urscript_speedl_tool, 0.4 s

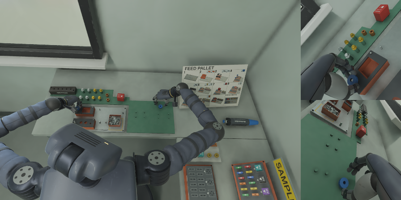R 115 1016 632, 0 100 0, -96 0 27, 40, tips 15 19 125, 24 75 126, 6 75 126, -10 40 66, -21 39 60. L -416 997 575, -1 100 -1, -31 -1 -95, 18, tips 17 -31 124, 24 -63 125, 5 -65 125, -10 -43 56, -22 -42 51. Camera 1062, 4 84 55, 100 -5 0

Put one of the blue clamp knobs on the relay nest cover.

speedl(in_tool([0.000, 0.000, 0.000, 0.00, 0.00, 0.00]), a=5) # right
rq_move(147) # right
set_thumb([0.000, 0.000, 0.000]) # right
set_index([0.000, 0.000, 0.000]) # right
set_middle([0.000, 0.000, 0.000]) # right
set_ring([0.000, 0.000, 0.000]) # right
set_little([0.000, 0.000, 0.000]) # right
speedl(in_tool([-0.002, 0.002, 0.001, 0.00, -0.01, 1.34]), a=5) # left
rq_move(246) # left
set_thumb([-0.003, 0.002, 0.002]) # left
set_index([0.000, 0.000, 0.000]) # left
set_middle([0.000, 0.000, 0.000]) # left
set_ring([0.000, 0.000, 0.000]) # left
set_little([0.000, 0.000, 0.000]) # left
